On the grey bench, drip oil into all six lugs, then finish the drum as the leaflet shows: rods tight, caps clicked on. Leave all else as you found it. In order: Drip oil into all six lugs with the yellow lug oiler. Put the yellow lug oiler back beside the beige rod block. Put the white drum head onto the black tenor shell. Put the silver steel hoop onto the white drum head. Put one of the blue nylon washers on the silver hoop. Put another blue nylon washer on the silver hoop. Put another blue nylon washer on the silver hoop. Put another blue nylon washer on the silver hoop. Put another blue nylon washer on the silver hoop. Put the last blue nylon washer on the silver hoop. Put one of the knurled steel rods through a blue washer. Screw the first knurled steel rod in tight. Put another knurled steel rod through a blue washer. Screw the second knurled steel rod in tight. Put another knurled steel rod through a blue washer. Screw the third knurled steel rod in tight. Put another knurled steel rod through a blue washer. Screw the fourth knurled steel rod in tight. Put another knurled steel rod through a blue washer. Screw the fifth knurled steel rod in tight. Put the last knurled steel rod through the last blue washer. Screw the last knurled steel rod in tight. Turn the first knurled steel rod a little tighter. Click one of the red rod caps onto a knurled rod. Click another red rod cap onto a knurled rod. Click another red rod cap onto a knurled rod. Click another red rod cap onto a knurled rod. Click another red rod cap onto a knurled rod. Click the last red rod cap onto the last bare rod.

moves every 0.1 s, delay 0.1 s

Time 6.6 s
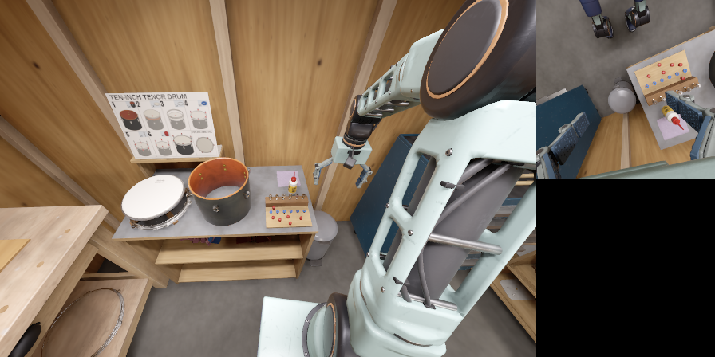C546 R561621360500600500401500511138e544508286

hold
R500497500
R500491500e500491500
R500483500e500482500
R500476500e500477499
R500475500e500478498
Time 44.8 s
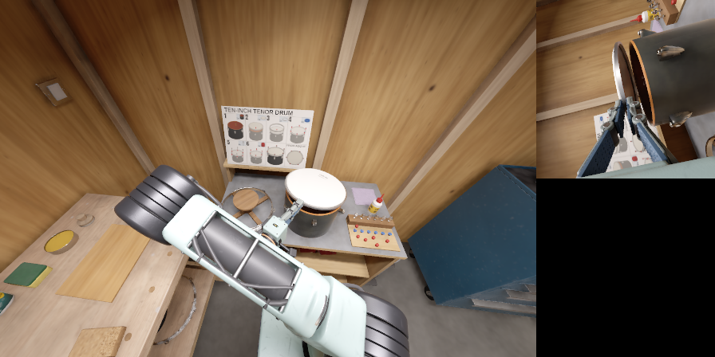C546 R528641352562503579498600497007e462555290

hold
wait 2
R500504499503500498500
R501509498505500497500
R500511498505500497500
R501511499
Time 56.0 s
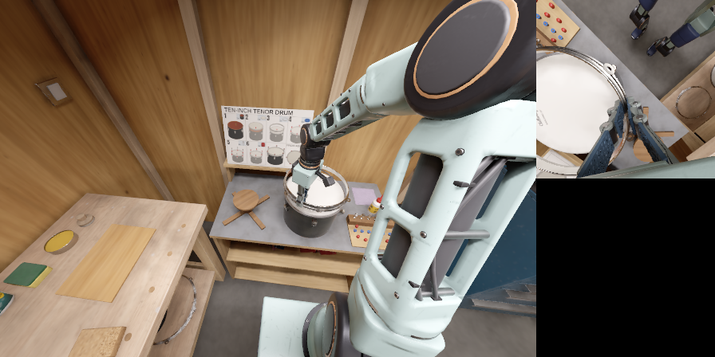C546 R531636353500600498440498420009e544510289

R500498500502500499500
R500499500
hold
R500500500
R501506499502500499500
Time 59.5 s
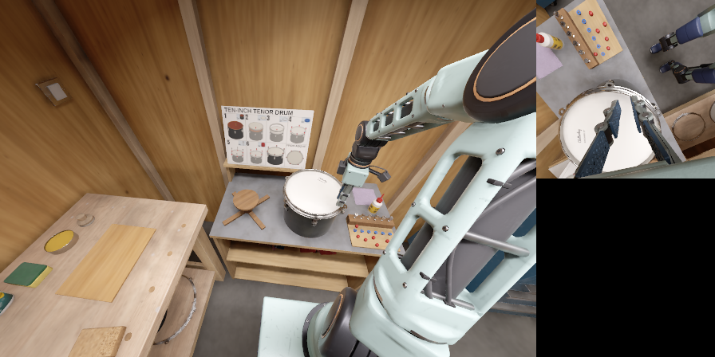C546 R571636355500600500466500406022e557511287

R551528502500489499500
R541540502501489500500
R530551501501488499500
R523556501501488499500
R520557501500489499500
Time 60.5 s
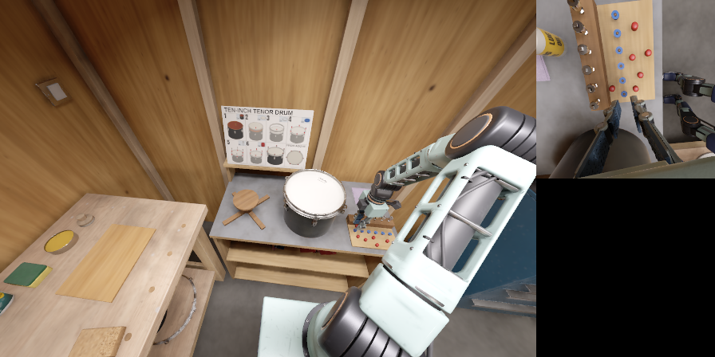C546 R602683356500600499505499400022e588541306

R499503501
hold
R500500500500500500500
R500500500500500500496
hold
R500501500500502500500
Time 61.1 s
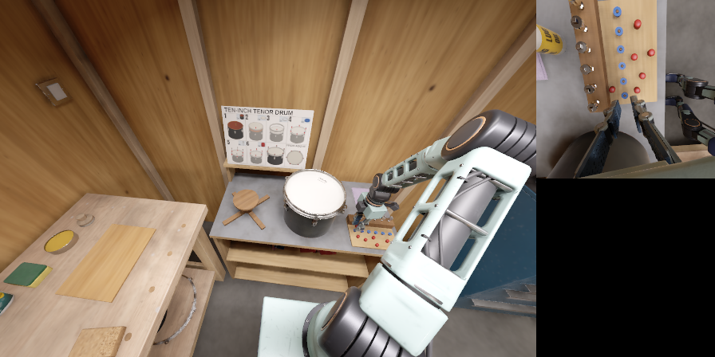C546 R602684356500600500506500400021e588543308

R500505501500510500500
R500510502500519500500
R500514502500522500500
R499516501500521500500
R500514500500513500500
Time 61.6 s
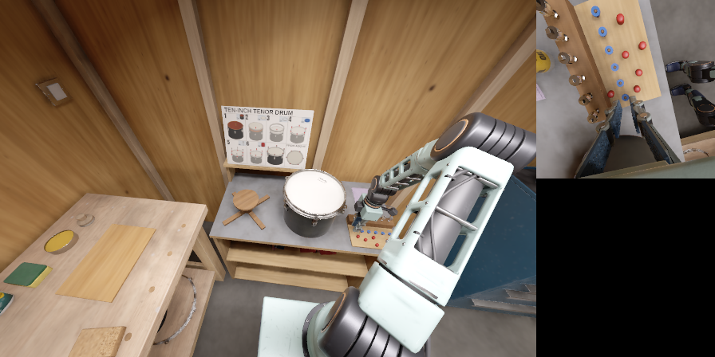C546 R602689357500600500479500402018e587545311

R500511500500505500491
R500506500
hold
hold
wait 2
R500490500500500500490
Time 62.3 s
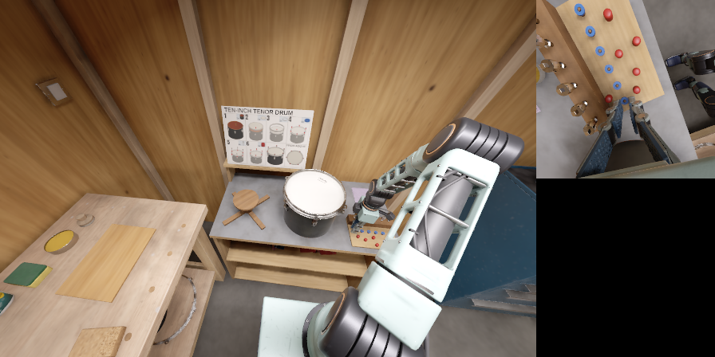C546 R602693357500600500472500404014e587549314

R500477500
R498459501500502500500
R495446503500503500500
R490438506500504500500
R485436508499505501500
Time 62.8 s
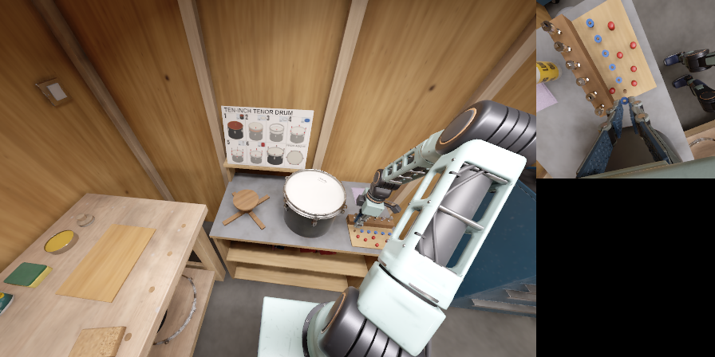C546 R601677358500600501469501405014e583537307

R483437510499506501500
R480438512499505501500
R472445516499505500500
R463454521499506500500
R453474527499505501500
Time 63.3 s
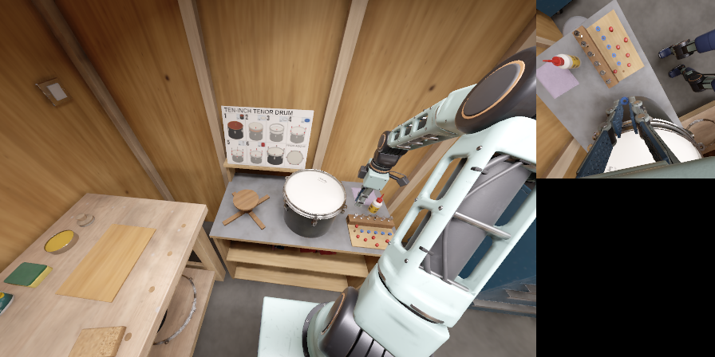C545 R591644363500600501460501408014e569520297

R445491532500505501500
R442500533500505500500
R442501533500505500500
R441500533501506500500
R442501533501505501500
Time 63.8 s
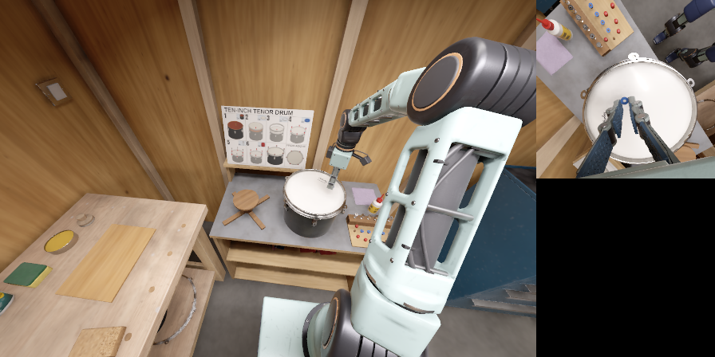C546 R562637379500600499452500412014e557521305

R442500533501505501500
R442500533500505501500
R444501531500505500500
R447502529501505500500
R463508521501504500500
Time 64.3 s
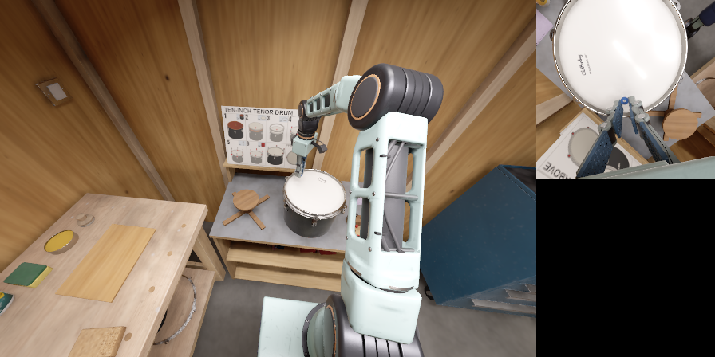C546 R531637397500600499443499418014e544530319

R482512511
R495510504501501501500
hold
hold
hold
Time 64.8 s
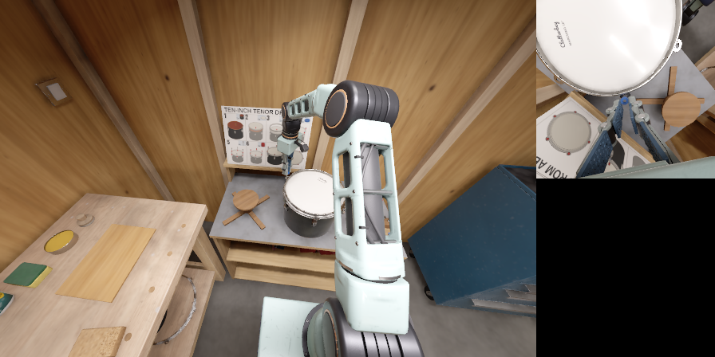C546 R521641403500600500440500420014e538536324

R500505500
R499510500
R499512500
R500511500
R501510500
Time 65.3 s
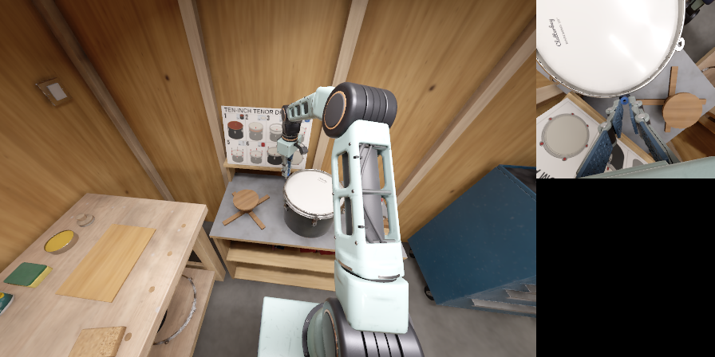C546 R520644402500600500440500420014e538538325

R500508500500500500510
R500504500500500500508
hold
hold
hold
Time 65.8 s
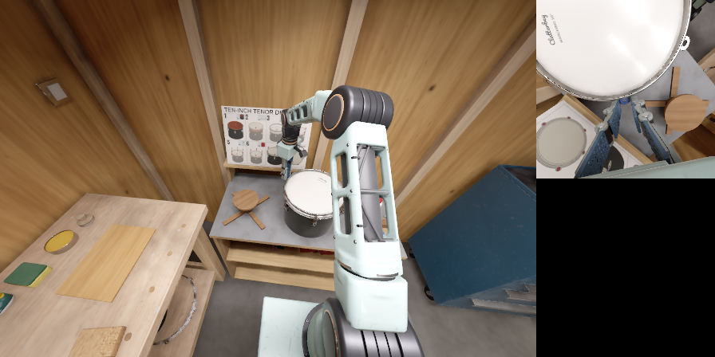C545 R520647402500600500440500420022e538539326

hold
R500492500
R502481500
R510469495500502500500
R522465489500505500500
R538478481500507500500
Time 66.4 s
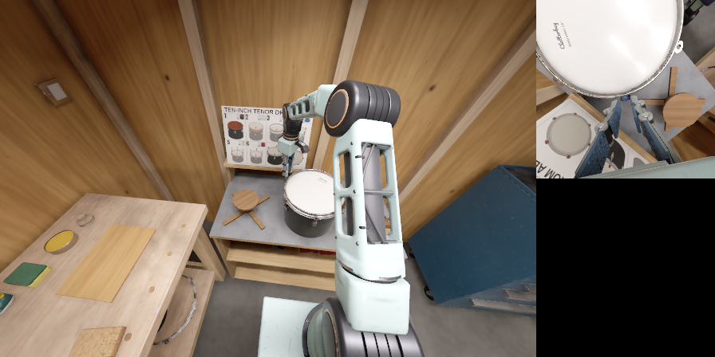C546 R521642402500600500440500420022e539535323

R551494474500508500500
R556502472499508500500
R556502472499508500500
R556502472500508500500
R556502471500508500500
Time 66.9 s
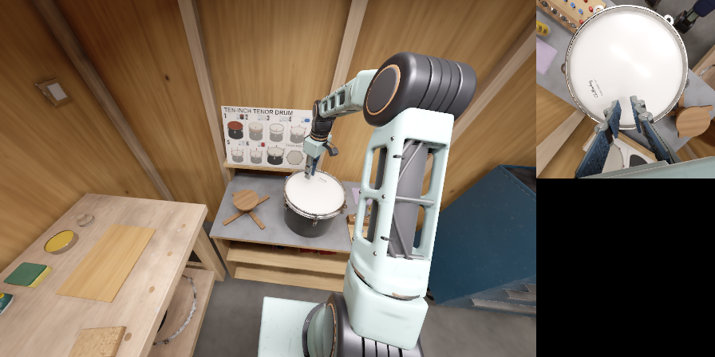C546 R548635389500600500428500430022e549524311

R556502471499508500500
R555502472499508500500
R557503472499508500500
R555505472500508500500
R550516475500508499500
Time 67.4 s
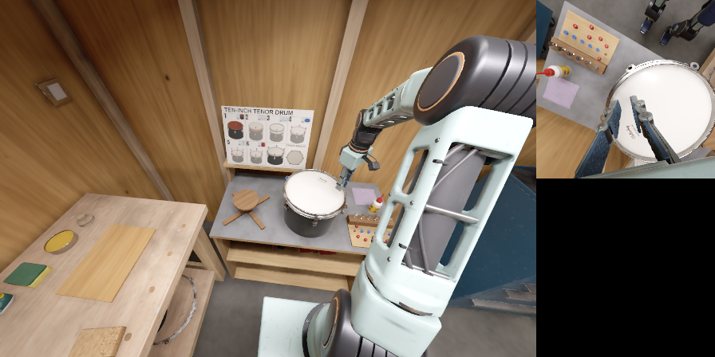C546 R579636373499600500419500442022e560520302

R543530478499507499500
R536543482499507500500
R532550484500508500500
R529554485500508499500
R526554487500508499500
